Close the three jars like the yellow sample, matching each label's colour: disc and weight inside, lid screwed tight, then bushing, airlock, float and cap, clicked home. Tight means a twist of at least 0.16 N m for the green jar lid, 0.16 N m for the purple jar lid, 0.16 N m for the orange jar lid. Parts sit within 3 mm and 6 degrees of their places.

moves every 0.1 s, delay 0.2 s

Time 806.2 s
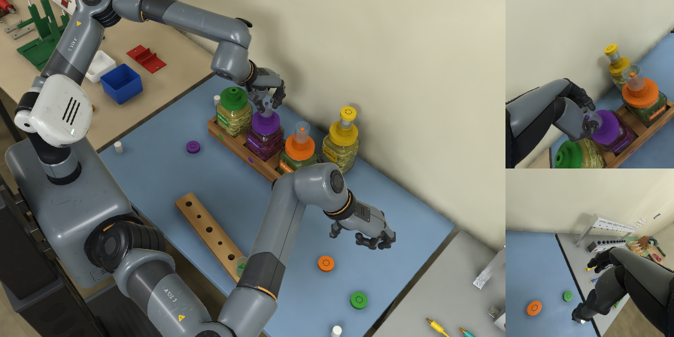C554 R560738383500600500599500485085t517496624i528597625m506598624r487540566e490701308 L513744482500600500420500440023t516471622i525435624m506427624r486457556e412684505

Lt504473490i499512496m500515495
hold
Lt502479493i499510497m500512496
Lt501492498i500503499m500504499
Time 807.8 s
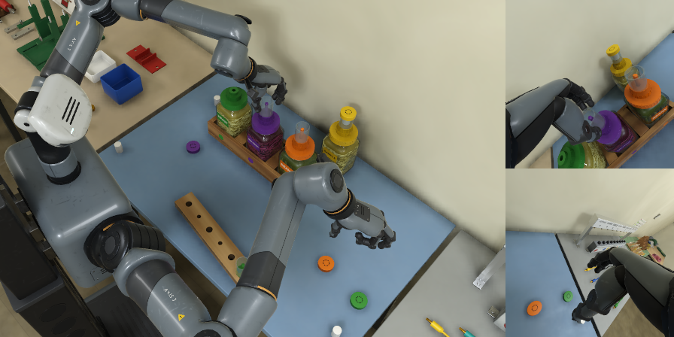C554 R561738383500600499599500485085t517496624i528597625m506598624r487540566e490701308 L513742483500600500420500440043t516483623i526424625m506422624r487459564e412683505

hold
L500500500
hold
hold
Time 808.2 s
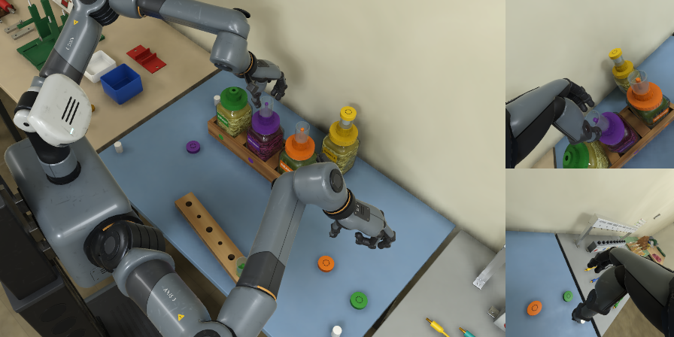C554 R560738383500600499599500485085t517496624i528597625m506598624r487540566e490701308 L513739483500600500420500440042t516483623i526424625m506424624r487460566e411682505

hold
L499495500
L500491501
L507493508
L514497514
L514501514
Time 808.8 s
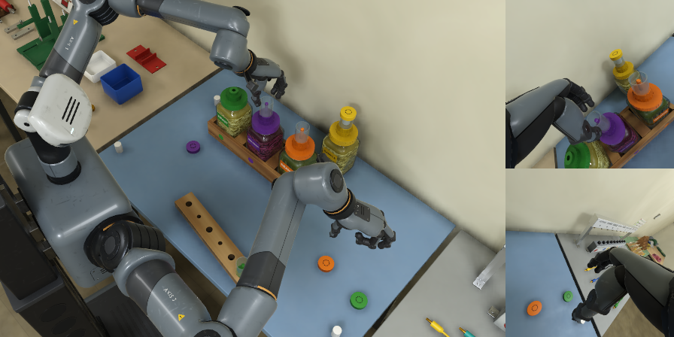C554 R561738383500600499599500485085t517496624i528597625m506598624r487540566e490701308 L513737483500600500420500440042t516483623i526424625m506424624r487460566e410682505

L510503510
L505505505
L501507501
L500507500
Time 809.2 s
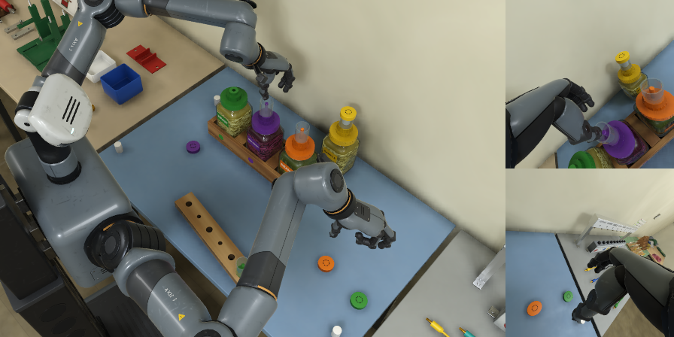C554 R561738383500600499599500485085t517496624i528597625m506598624r487540566e490701308 L518737489500600500420500440042t516483623i526424625m506424624r487460566e414684505

L500508500
L500512500
L499517500
L500523501t501499500
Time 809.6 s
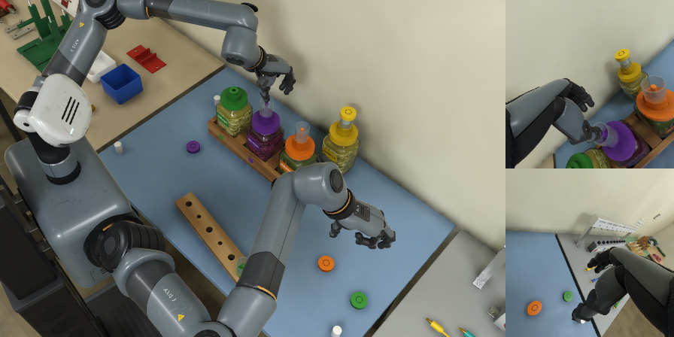C554 R560738383500600499599500485085t517496624i528597625m506598624r487540566e490701308 L519740489500600500420500440042t516483623i526424625m506424624r487460566e414685505

L501527502e503504500
L501528503
L501526503t503502502
L502518504t503504503
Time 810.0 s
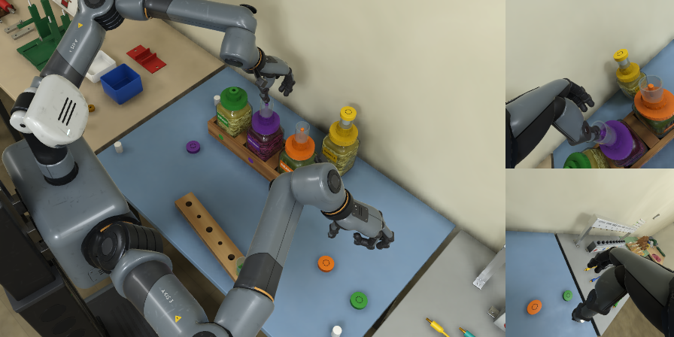C554 R559737383500600500599500485085t517496624i528597625m506598624r487540566e490701308 L518740488501600498420500440039t515480622i526424625m506424624r487460566e414685505

L502509504
L502502503t503505503
L501496501
L500491499
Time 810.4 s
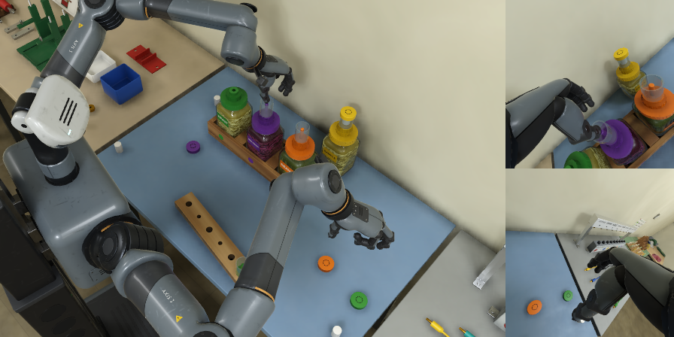C554 R560738383500600500599500485085t517496624i528597625m506598624r487540566e490701308 L519740489499600498420498440040t517481624i526424625m506424624r487460566e414685505

L498488498t500501499
L493492494t498498499
L489497489t498498499
L487500487
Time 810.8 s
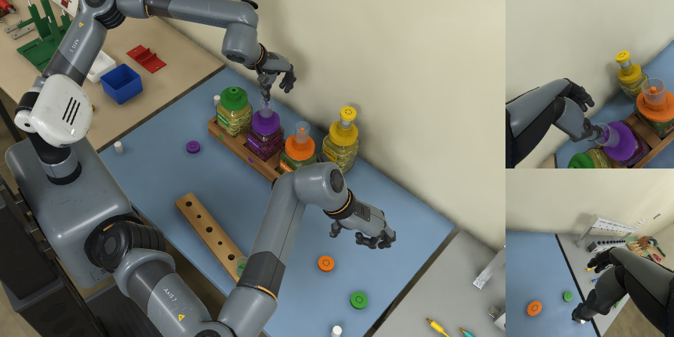C554 R561738383500600499599500485085t517496624i528597625m506598624r487540566e490701308 L519737489500600500420500440043t519484625i526424625m506424624r487460566e414684505

L487501487
L492501492
hold
L500501500
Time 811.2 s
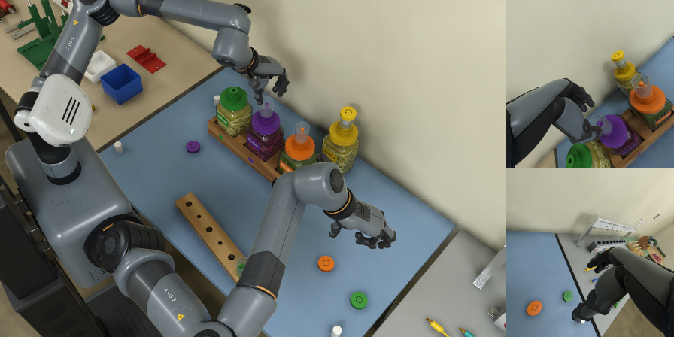C554 R560738383500600499599500485085t517496624i528597625m506598624r487540566e490701308 L513737483500600500420500440041t517482624i526424625m506424624r487460566e410682505

hold
hold
hold
L500505500
